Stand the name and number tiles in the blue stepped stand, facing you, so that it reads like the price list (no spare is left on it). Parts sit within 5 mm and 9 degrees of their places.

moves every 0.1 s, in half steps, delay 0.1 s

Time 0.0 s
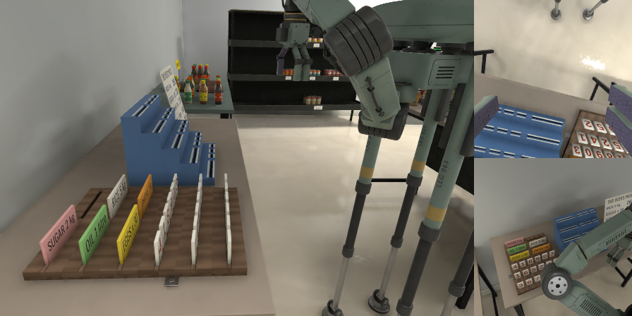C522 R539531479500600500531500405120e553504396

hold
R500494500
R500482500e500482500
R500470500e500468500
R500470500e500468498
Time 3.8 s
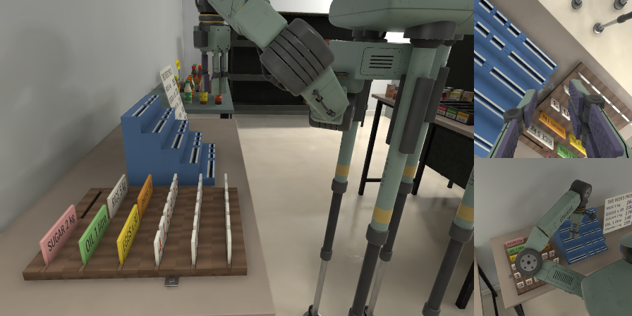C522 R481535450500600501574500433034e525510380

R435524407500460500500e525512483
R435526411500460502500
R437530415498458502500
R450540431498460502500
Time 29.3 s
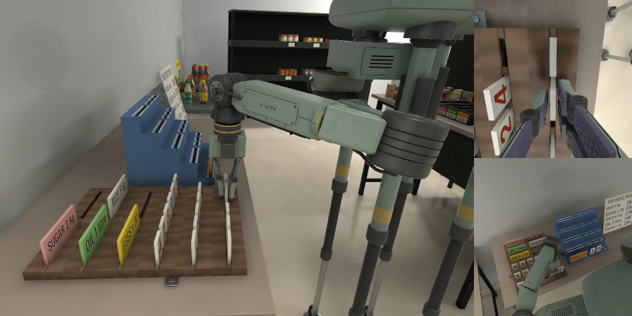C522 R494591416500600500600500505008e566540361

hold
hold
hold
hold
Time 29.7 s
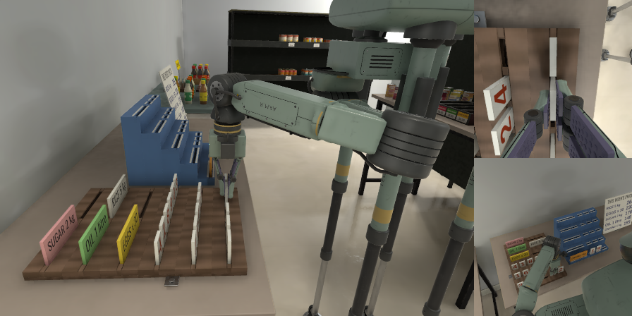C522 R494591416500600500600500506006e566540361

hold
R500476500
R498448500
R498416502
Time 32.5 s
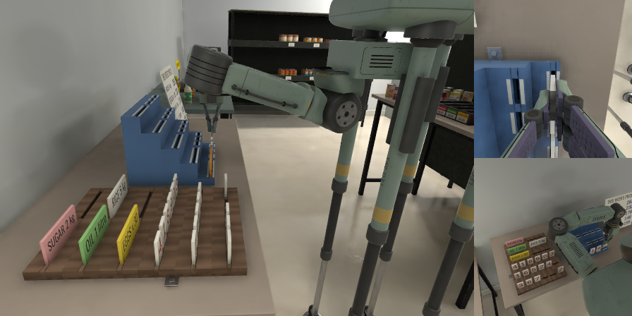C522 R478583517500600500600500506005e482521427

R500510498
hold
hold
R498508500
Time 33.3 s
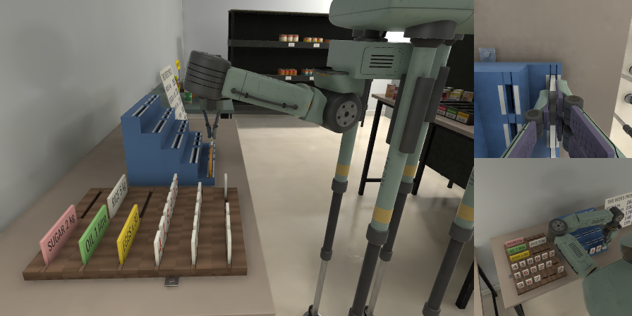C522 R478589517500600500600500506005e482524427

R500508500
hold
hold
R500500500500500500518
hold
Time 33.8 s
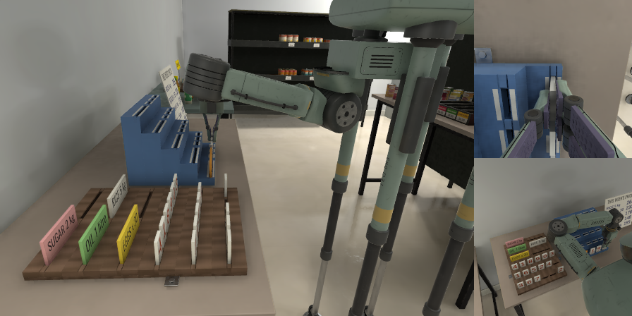C522 R478591517500600500600500505005e481525427

hold
hold
hold
hold
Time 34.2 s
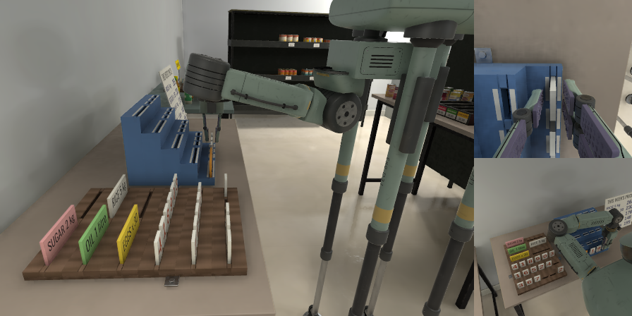C522 R478591517500600500600500505024e481525427

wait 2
R500476500
R500450498
R495426486
R489414473
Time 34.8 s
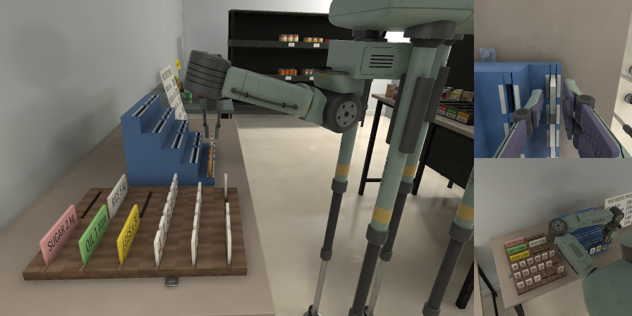C522 R478586517500600500600500506024e482523426

R479414445
R472426421
R467442404
R464458398
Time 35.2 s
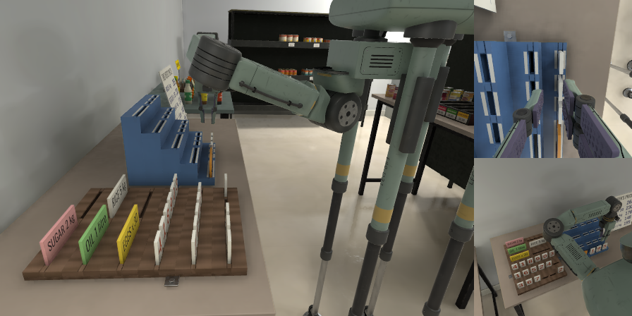C522 R474569506500600501600500506024e488516417

R462470394
R460476390
R460478390
R460482392
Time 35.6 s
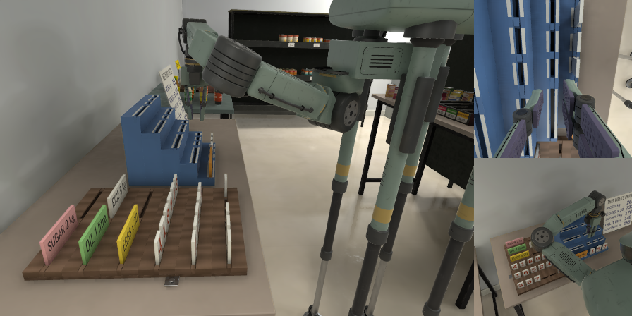C522 R467562484500600501600500505024e497517400

R460482390
R460482388e549498451
R460482392e554484459
R462482390e548488465
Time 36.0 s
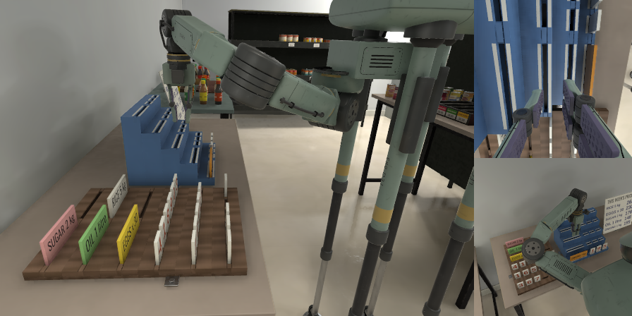C522 R458558462500600501600500505024e507519388

R462484392498500500500
R460484392
R460488392
R460490388e529490484
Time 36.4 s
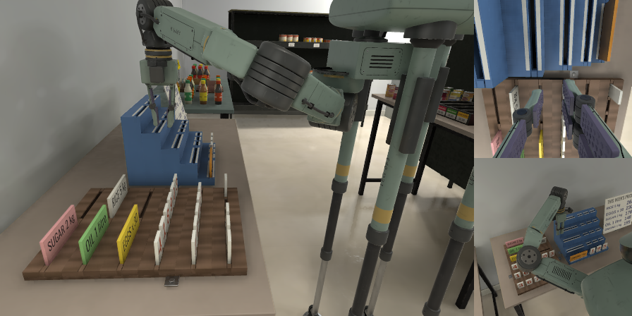C522 R450554439500600501600500505024e516518382

R460496388e528480491
R460498392e518488493
R458506388
R460516390
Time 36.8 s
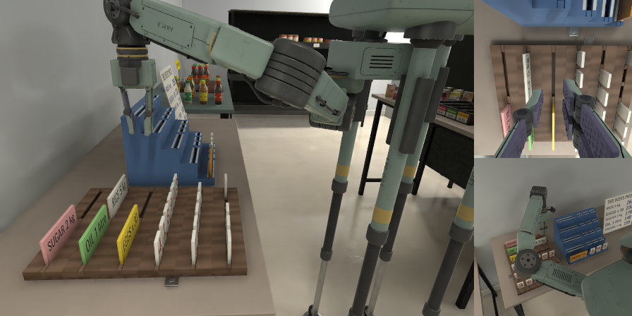C522 R442553416500600501600500505024e521517379

R460530392
R462544398
R467560412
R470578422
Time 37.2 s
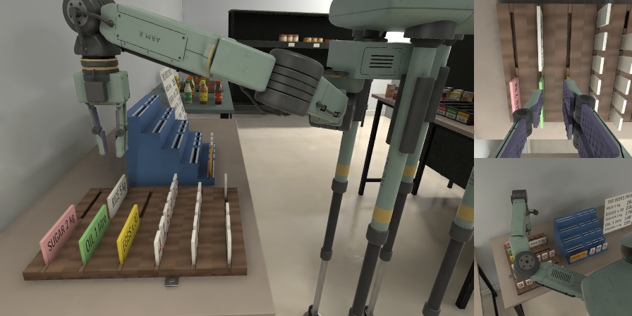C522 R434558393500600501600500505024e520521378

R477594443
R484602463
R491598482
R496584494
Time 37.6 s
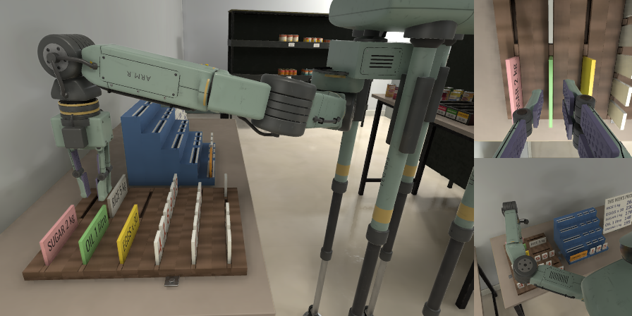C522 R430576380500600500600500505024e518530376

R498562500
R500546500
R498524500
hold
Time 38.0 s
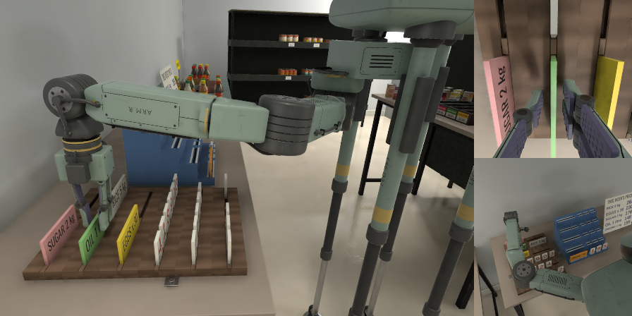C522 R429590379500600500600500505024e519537374

hold
hold
R500500502500500500476
hold
hold
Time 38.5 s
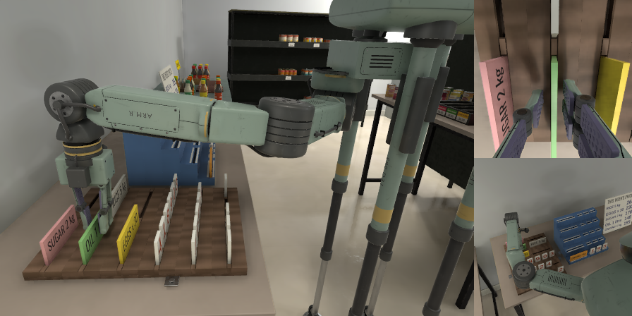C522 R429591379500600500600500505024e519538374

hold
hold
hold
hold
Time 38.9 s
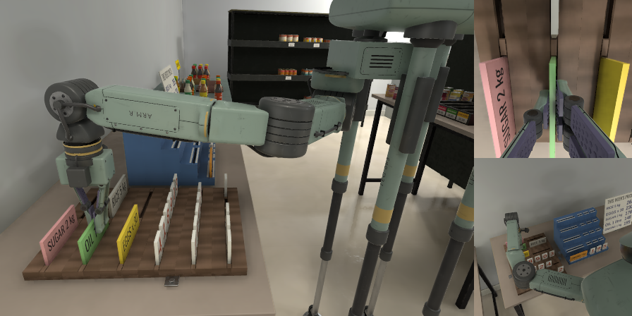C522 R429591379500600500600500505006e519538374

hold
hold
hold
hold
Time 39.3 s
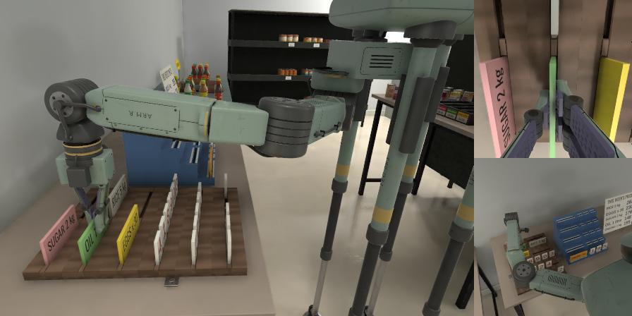C522 R429591379500600500600500505006e519538374

hold
R500476500
R500448500
R502416502
R504400508
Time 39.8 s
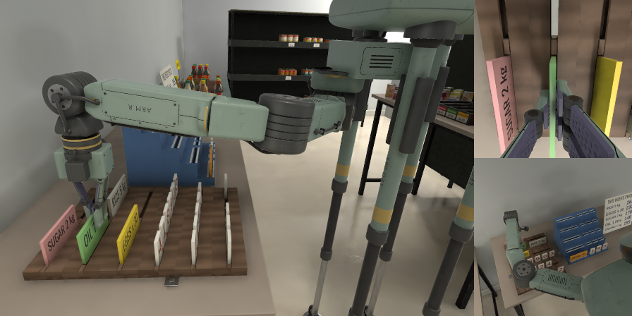C522 R429587379500600500600500505005e519535375

R511394523
R518396543
R530412567
R536426582
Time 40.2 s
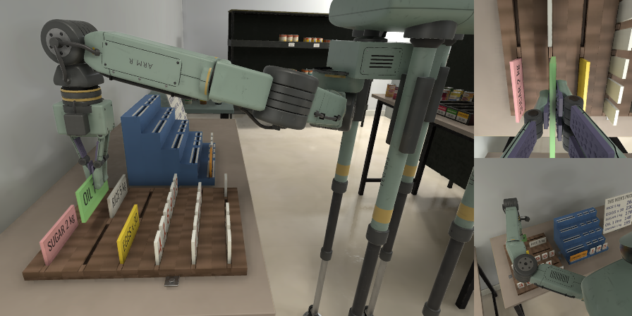C522 R431566384499600500600501505005e519525377

R541442594
R543454600
R546466604
R544476604
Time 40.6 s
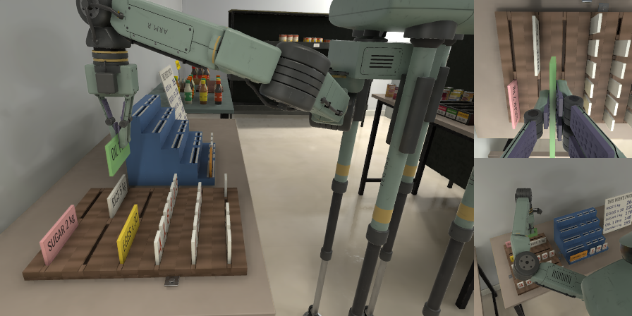C522 R439552403499600499600501505005e522517378

R544482606
R546488610
R548492610
R548498610
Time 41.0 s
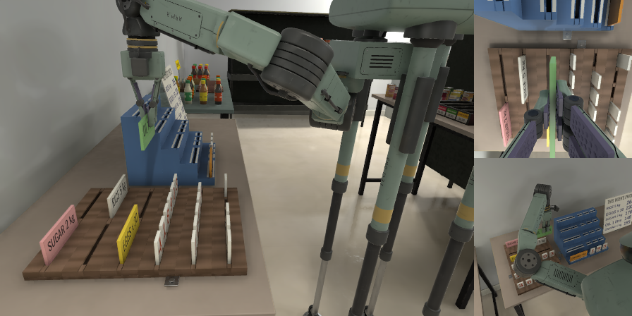C522 R449548424499600499600501505005e523513379

R548504610
R546512610
R544524608
R541538600
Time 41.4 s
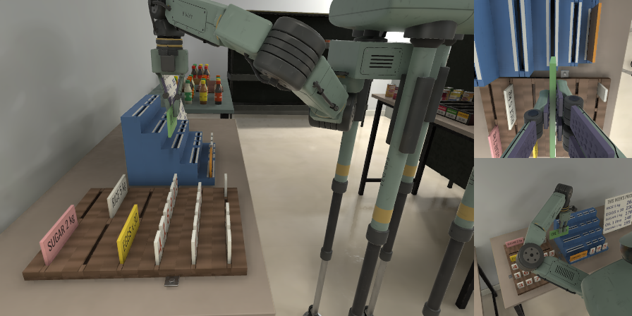C522 R459549447500600499600500505005e519509384

R539560588
R532576574e453544515
R521582549e456560504
R509578528
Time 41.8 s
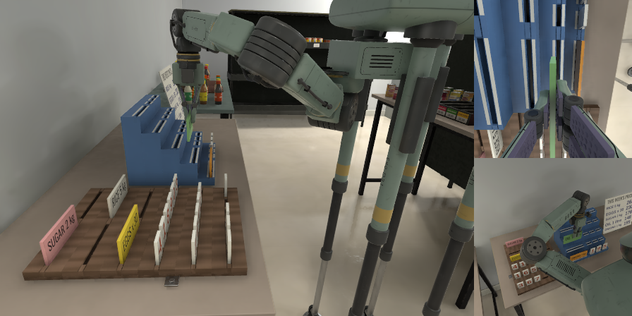C522 R467560465500600499600500506005e512511388

R505560512
R502542504
R500522500
hold
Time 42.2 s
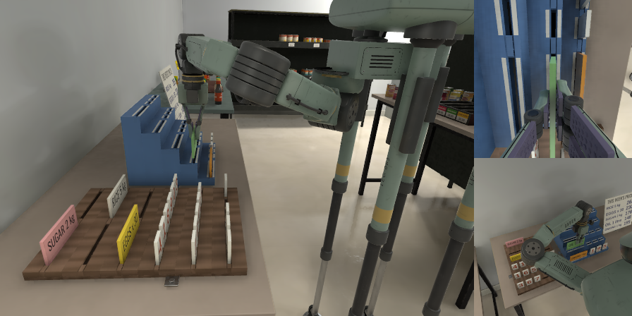C522 R468573469500600500600500505005e508519388

hold
hold
hold
R500504502
R500508502
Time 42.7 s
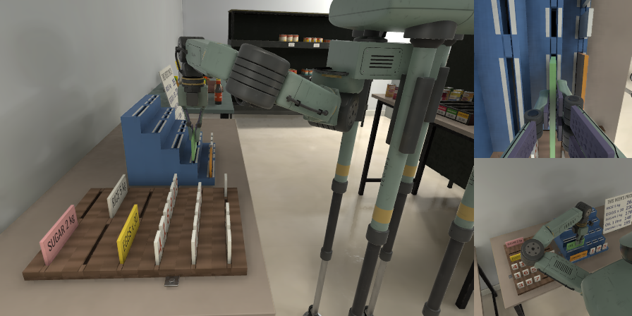C522 R468574469500600500600500505005e508519388

R500514502
R500518500
R502522500
R502522500
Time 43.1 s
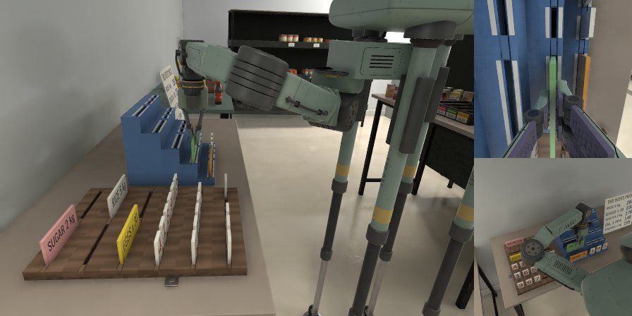C522 R468577469500600500600500505005e507520388

R500514500
hold
hold
hold
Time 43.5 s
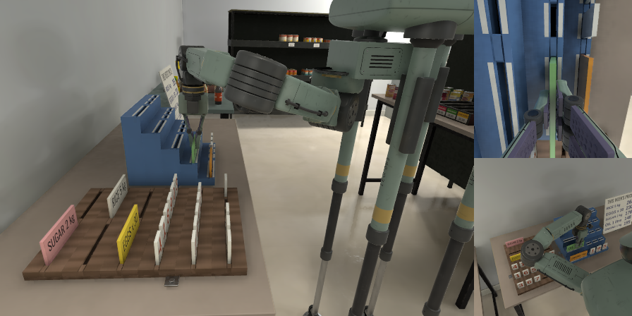C522 R468580469500600500600500505005e507522388

R500500500500500500518
hold
hold
hold
hold
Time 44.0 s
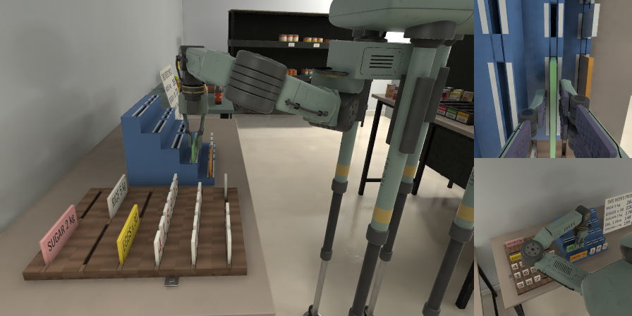C522 R468580469500600500600500505020e507522388

hold
hold
hold
hold
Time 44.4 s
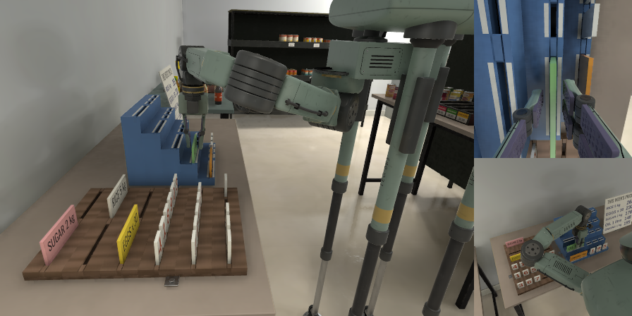C522 R468580469500600500600500505024e507522388

R500478500
R500454496
R503438476
R507438448
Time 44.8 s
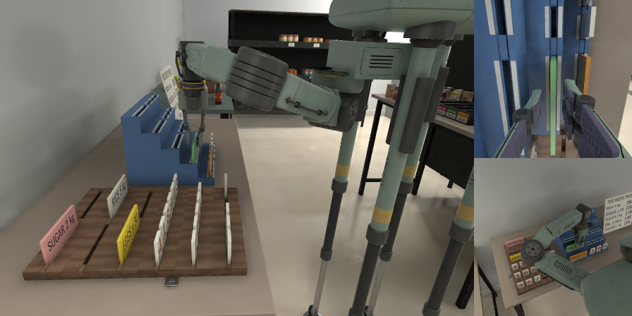C522 R468575469500600500600500505024e507520388

R509456415
R510482395
R514502383
R514512383
